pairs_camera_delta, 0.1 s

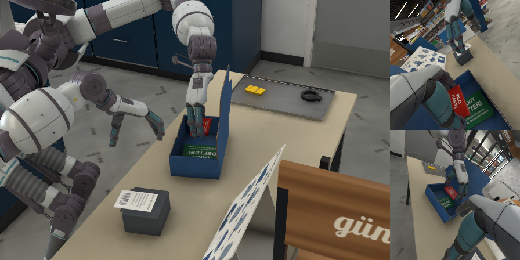R -184 23 1562, 4 82 57, 95 -21 23, 119, tips 21 -14 152, 30 130 153, 6 130 155. L 16 -22 1693, 14 84 53, 16 -55 82, 90, tips 22 -3 153, 29 -113 155, 6 -115 154. Base. Camera 1084, -4 -82 -57

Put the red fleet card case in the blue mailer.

R: position x=+0 y=+0 z=+0 thumb thumb_x=+0 thumb_y=+0 thumb_z=+1 index index_x=+0 index_y=+0 index_z=+1 middle middle_x=+0 middle_y=+0 middle_z=+0 | L: position x=+3 y=+18 z=+12 grip=-14 thumb thumb_x=+1 thumb_y=-14 thumb_z=+0 index index_x=+0 index_y=+11 index_z=+0 middle middle_x=+0 middle_y=+2 middle_z=+0 | base forward=+0 left=+0 turn_left=+0.0
